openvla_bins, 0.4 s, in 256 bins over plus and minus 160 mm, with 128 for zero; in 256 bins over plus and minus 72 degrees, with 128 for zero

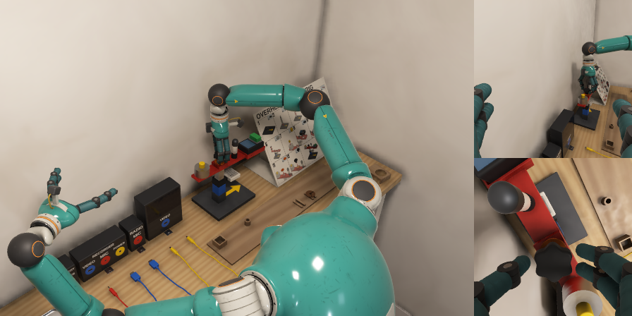R -59 -15 1736, -2 78 62, 31 59 -74, 49, tips 0 -33 145, 12 33 146, -12 33 147. L -376 65 1236, 27 -54 80, 95 27 -13, 126, tips 0 75 145, 12 -74 147, -12 -74 147. Base. Camera 1297, 2 -78 -62

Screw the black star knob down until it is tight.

128 129 127 130 57 72 100 128 128 128 128 128 128 128 128 128 128 128 128 128 128 128 255 128 128 128 128 128 128 128 128 128 128 128 128
